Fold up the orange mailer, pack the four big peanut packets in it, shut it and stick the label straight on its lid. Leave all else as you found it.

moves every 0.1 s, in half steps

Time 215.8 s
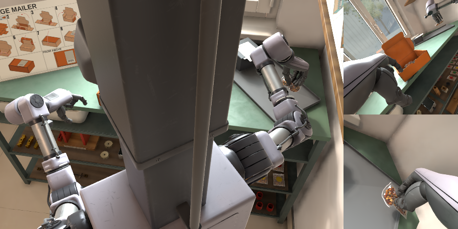C550 R610744498508598483590500544004t516535624i521553626m505554625r489548621l471549610e589717416 L408738455527593526449537422045t515495625i524413626m505457574r489460566l473463560e421735364

R405490494508464509500
R405492496508462509500
R408492497508464509500
R407494495509464510500
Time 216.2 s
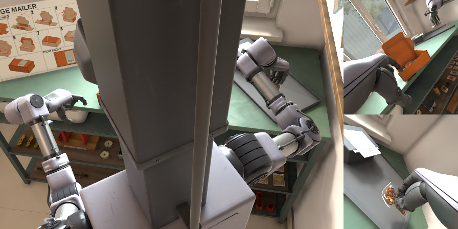C550 R590742497506599492574501567004t516535624i521553626m505554625r489548621l471549610e594718410 L408738455527593526449537422045t515495625i524413626m505457574r489460566l473463560e421735364

R407494495509464510500
R405494494509464510500
R404494492508464509500
R401494489508464509500
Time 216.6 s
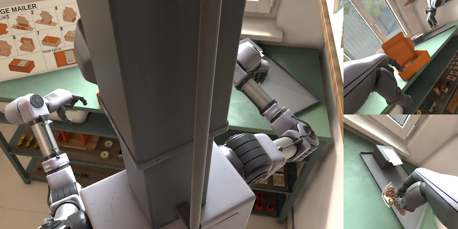C550 R569741496501600500554500584004t516535624i521553626m505554625r489548621l471549610e593722408 L408738455527593526449537422045t515495625i524413626m505457574r489460566l473463560e421735364

R400496482507464510500
R397498475507464510500
R398498471505464512500t499500500
R397500466502464511500
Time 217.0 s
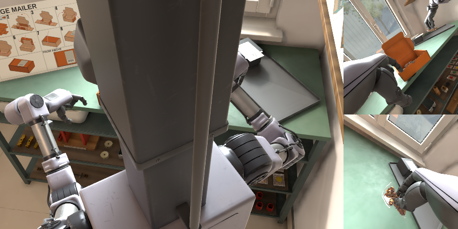C550 R546740491493600504529498596004t515535624i521553626m505554625r489548621l471549610e585731406 L408738455527593526449537422045t515495625i524413626m505457574r489460566l473463560e421735364

R397500463502466511500
R399500462502468511500t500501500
R400500461501468510500
R397502461501466510500
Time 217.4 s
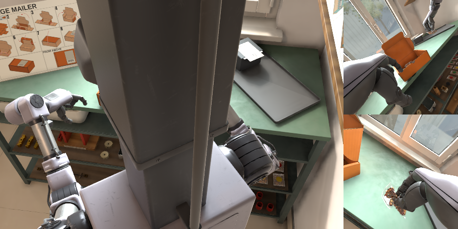C550 R523740482485599503504498600004t515535624i521553626m505554625r489548621l471549610e568743404 L408738455527593526449537422045t515495625i524413626m505457574r489460566l473463560e421735364

R397502461502466511500r500499500l500499500
R400500461502466511500
R399500462501466510500
R401500468502466509500
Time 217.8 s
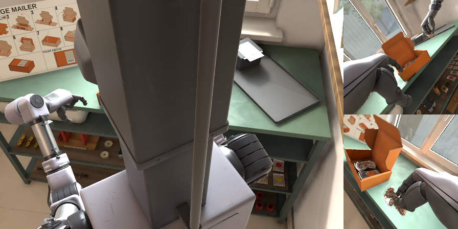C550 R501740474478597500479496598004t515535624i521553626m505554625r489547621l472548610e544751399 L408738455527593526449537422045t515495625i524413626m505457574r489460566l473463560e421735364

R408502472503464506500
R417502480504462502500
R430500491506464497500i500498500
R438500500507464496500
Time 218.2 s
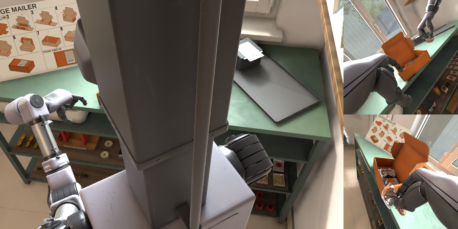C550 R483740471478598497453492588004t515535624i521553626m505554625r489547621l472548610e526751396 L408738455527593526449537422045t515495625i524413626m505457574r489460566l473463560e421735364

R445500504507464493500m500499501
R450500507509464492500m500499500
R454500512509464492500t500502500
R454502517510466491500m500499500
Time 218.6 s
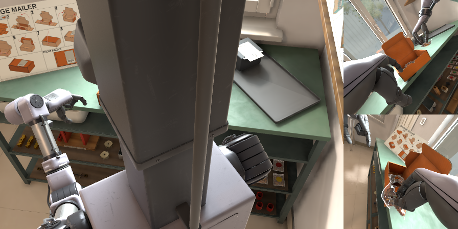C550 R473741473485599498430491571003t515535625i521552626m505553625r489547621l472548610e516748399 L408738455527593526449537422045t515495625i524413626m505457574r489460566l473463560e421735364

R453502523513468488500m500499500
R452502530518472487500i500498499
R451502538523474487500t500503499m500498499
R455508549526480487500
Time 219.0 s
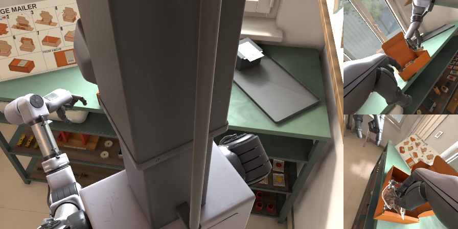C550 R463741481495599511416490553002t515535625i521552625m505552625r489547621l472548610e507742403 L408738455527593526449537422045t515495625i524413626m505457574r489460566l473463560e421735364

R459516556528486486500m500499500
R475536550520492490500
R491552538512496495500
R502558523506498497500
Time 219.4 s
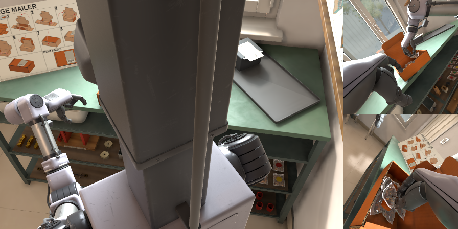C550 R458750492501597522412490546001t514536624i521552625m505552626r489547621l472548610e503739404 L408738455527593526449537422045t515495625i524413626m505457574r489460566l473463560e421735364

R505552512
R504546504
R501538501
R500524500
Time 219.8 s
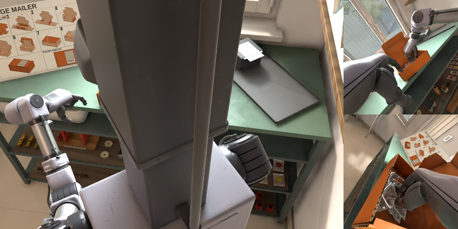C550 R459759493501597523412490546001t514536624i521552625m505552626r489547621l472548610e506742402 L408738455527593526449537422045t515495625i524413626m505457574r489460566l473463560e421735364

hold
hold
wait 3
Li500499500m500500501
Lt500504500i500495500m500499510r500501504
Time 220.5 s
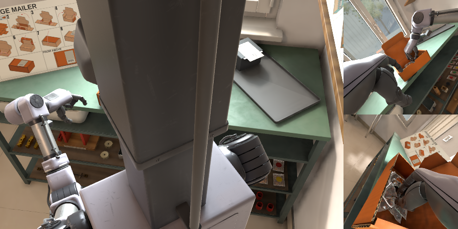C550 R459759493501597523412490546001t514536624i521552625m505552626r489547621l472548610e506742402 L408738455527593526449537422045t515495625i524412626m505457574r489460566l473463560e421735364

Lt500510500i501491501m500492530r501501521l501502512
Lt500515499i501485499m500465547r499477548l499492537
Lt500514498i501490499m500445540r496442551l493461548
Li501492498m500450521r495440533l488439533
